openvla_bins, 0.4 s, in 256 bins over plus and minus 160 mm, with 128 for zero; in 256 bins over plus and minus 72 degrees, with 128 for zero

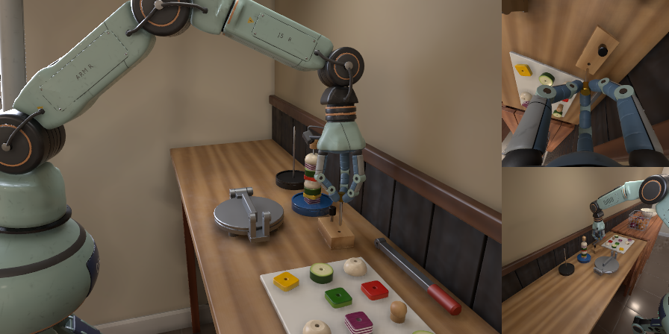R 185 57 808, 5 99 15, 99 -7 13, 9, tips 0 -13 146, 12 7 146, -9 5 146. Base. Camera 1311, -2 -94 -35

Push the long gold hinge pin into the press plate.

78 104 140 114 86 137 21 128 128 128 128 128 128 128 128 128 128 128 128
